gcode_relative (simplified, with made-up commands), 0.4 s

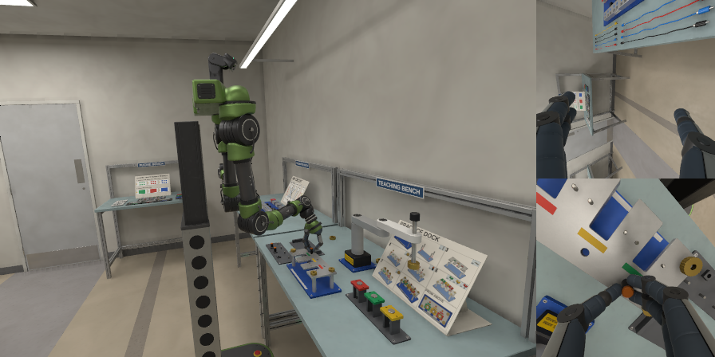R 438 -50 934, -7 5 -100, -70 71 9, 6, tips 0 -13 145, 12 10 146, -12 10 146. L 94 631 1133, 3 81 -58, -2 -58 -82, 126, tips 0 75 145, 12 -74 147, -12 -74 147. Base. Camera -92 -1285 1522, 25 96 -16, 96 -26 -6

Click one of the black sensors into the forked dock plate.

T1 G91 G1 X-0.6 Y-0.7 Z-3.2 A0.0 B0.0 C0.0 S0.0
